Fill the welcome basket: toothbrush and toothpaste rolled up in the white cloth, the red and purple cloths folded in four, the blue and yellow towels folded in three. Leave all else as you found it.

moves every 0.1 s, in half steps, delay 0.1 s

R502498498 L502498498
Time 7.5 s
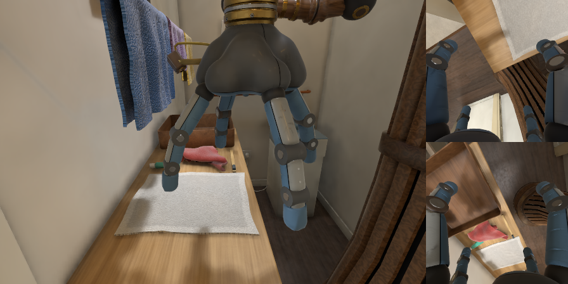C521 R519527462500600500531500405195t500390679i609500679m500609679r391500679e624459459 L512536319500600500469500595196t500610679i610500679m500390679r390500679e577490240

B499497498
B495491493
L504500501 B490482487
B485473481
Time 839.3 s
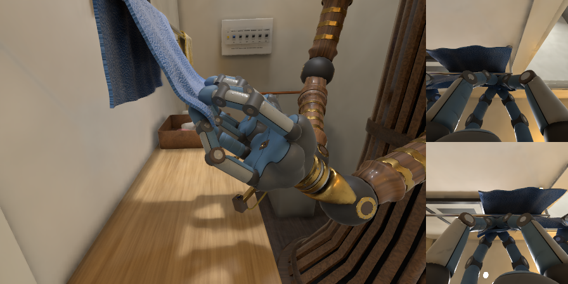C521 R498514362419441501541443429008t500485676i513498675m498513674r487503674e593515450 L498514324419441501457557430009t500516676i515503676m499487675r489498674e646515352

hold
hold
hold
hold
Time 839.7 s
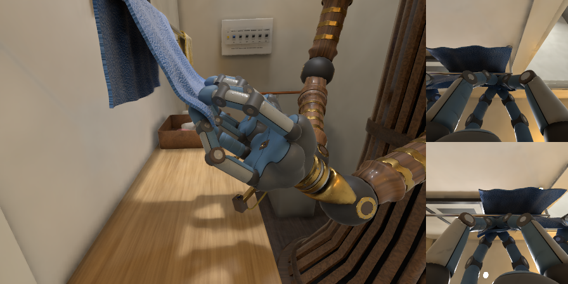C521 R498514362419441501541443429008t500485676i513498675m498513674r487503674e593515450 L498514324419441501457557430009t500516676i515503676m499487675r489498674e646515352

hold
hold
hold
hold
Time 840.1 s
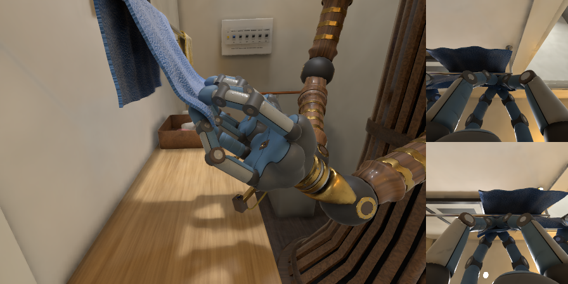C521 R498514362419441501541443429008t500485676i513498675m498513674r487503674e593515450 L498514324419441501457557430009t500516676i515503676m499487675r489498674e646515352

hold
hold
hold
hold
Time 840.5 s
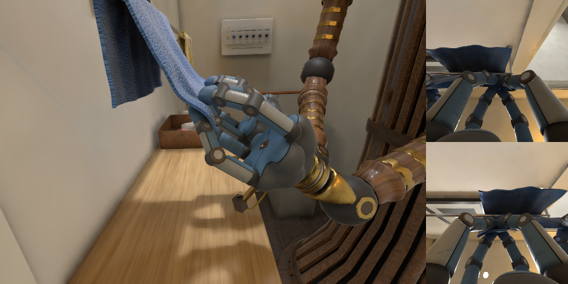C521 R498514362419441501541443429008t500485676i513498675m498513674r487503674e593515450 L498514324419441501457557430009t500516676i515503676m499487675r489498674e646515352

hold
hold
R509504504500500492500 L508502500500500492500
R516508503499500484500 L516508501499498484500
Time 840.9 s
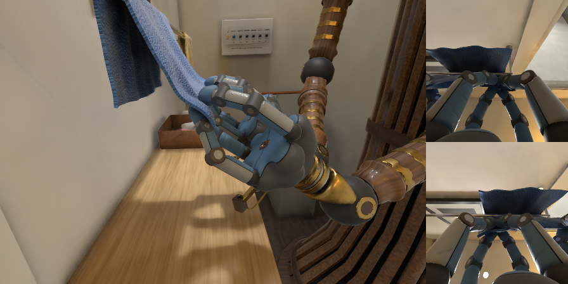C521 R498514362419442501540442429008t500485676i513498675m498513674r487503674e595515450 L498514324419442501458557430009t500516676i515503676m499487675r489498674e648514352

R524510505500500478500 L526510501500498478500
R528512504501498474500 L528512502501498474500
R530516504502498472500 L528514502501498474500
R525518505501498474500 L524516501501498474500
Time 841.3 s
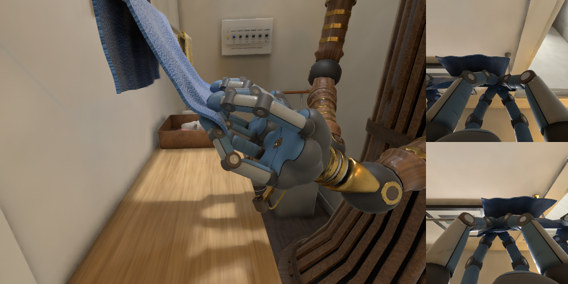C521 R503517362410457500530436429008t500485676i513498675m499513674r487503674e607518454 L502518324410457500469564430009t500516676i515503676m499488675r489498674e660510353

R522518504501498476500 L523518498501498476500
R520518502500500478500 L520518500500498478500
R522518502500500478500 L520518500500498478500
R522518504498498477500 L520520500500498478500
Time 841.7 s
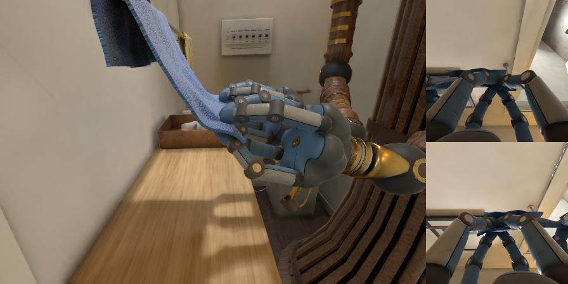C521 R507522362403474499519432429008t500485676i513498675m499513674r488503674e615518457 L507522324404474499482569430009t500516676i515503676m499488675r489498674e670505351

R522520504498498479500r508497496 L520520500500498480500
R520520504500500480500 L520518502500498480500
R518520504500500480500 L518520502498498479500
R516520503500500482500 L516520501500500480500
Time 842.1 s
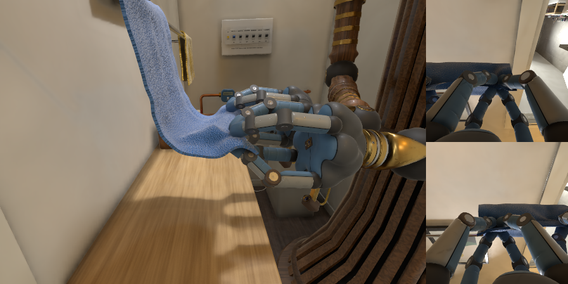C521 R511528362401490498508430429008t500485676i513498675m499513674r488503674e621518458 L510527324401489498494570429009t500516676i515504676m499488675r489498674e677501348

R516520503500500482500 L516520499500500480500
R516518503500500482500 L516520499500500482500
R515520505500500482500 L516520501500500482500
R515520505500500482500 L514520503500498482500
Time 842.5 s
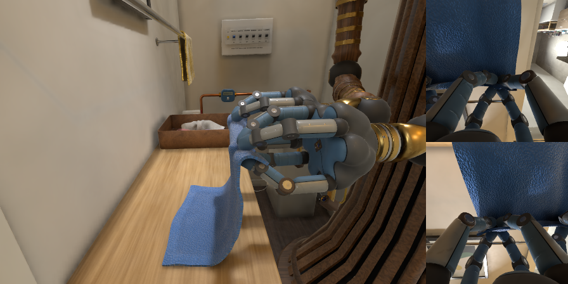C521 R514533362400504498499429430008t500485676i513498675m499513674r488503674e624518459 L514533324400504498504571429009t500516676i515504676m499488674r489498674e682497340

R513520505500500482500 L512520500500498482500
R513520505500500482500 L512520500500500482500
R512516502500500480500 L512516500500500482500
R511514504500500480500 L512514500500500480500
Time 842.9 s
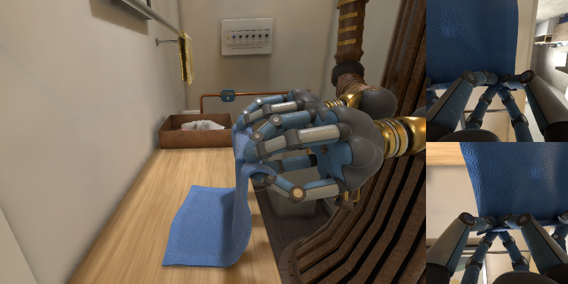C521 R517538362402520497488430430008t500485676i513498675m499513674r488503673e626518460 L517538324402519498515569429008t500516676i515504677m499488674r489498674e685494331

R509510504500502480500 L512510500500500478500
R509508504500502478500 L512510502498500477500
R509508504501502476500t500507496 L510508502499500475500
R509506504501502474500 L508506502501502476500
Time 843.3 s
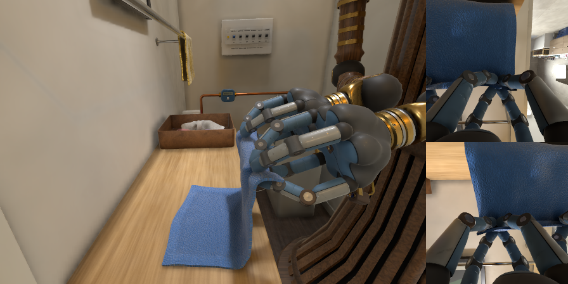C521 R520541362407535498476433430008t500485676i513498675m499513674r488503673e625518459 L519541324406535498526565429008t500516676i516504677m499488674r489498674e685490315

R507504504500502478500 L508506500500502478500
R505502503499502484500 L506504499499500484500e482484437
R503502505500502490500 L504500501500500490500
R501498504
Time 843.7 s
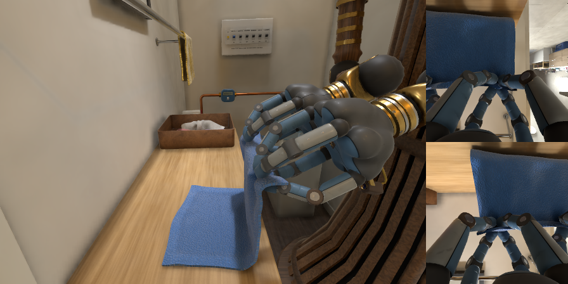C521 R521542362411546499467436430008t500485676i513498675m499513674r488503673e623518458 L520543323411546499533562429008t500516676i516504677m499488674r489499674e681486301

R501498504
Li487496492
hold
hold
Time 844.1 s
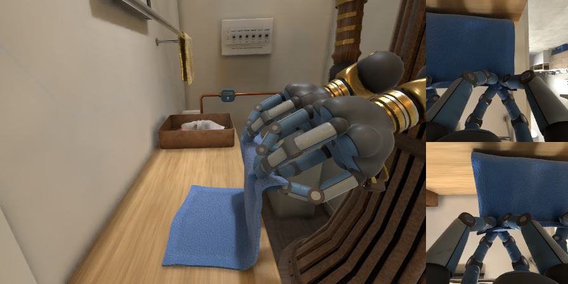C521 R521543362412547499466437430008t500485676i513498675m499513674r488503673e622518458 L520542324412547499533562429008t500516676i516504677m499488674r489498674e681486300

hold
hold
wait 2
R503492505500500498500 L506494501498500498500
R507486504501500494500 L508488502499500494500
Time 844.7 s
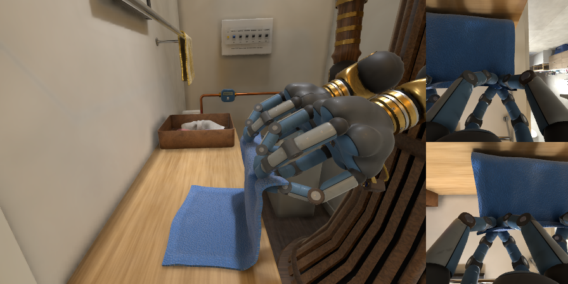C521 R521543362412548499466437430008t500485676i513498675m499513674r488503673e622518458 L521542324412547499534562429008t500516676i516504677m499488674r489499674e681486300

R511482504502502490500 L512484502500502490500
R513480505502502488500 L516482501500502488500
R516480503500502488500 L516478499500502488500
R518478504500502490500 L518478500500500488500
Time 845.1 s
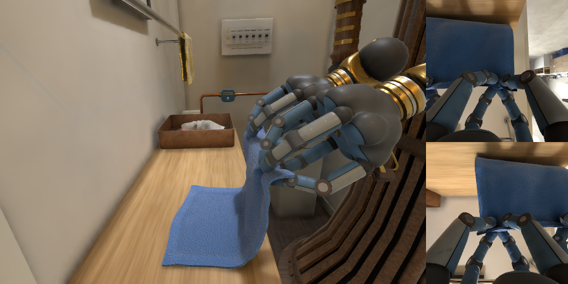C521 R524539362416554501461441429008t500485676i513498675m499513674r489503673e619518457 L523539324416554500537559429008t500516676i516504677m500488674r489499674e680481291

R522478504500500490500 L522480502500500488500
R527478506500500490500 L528480504500500490500
R532480504500500490500 L532478502500500492500
R534478503502500490500 L535480501500500490500
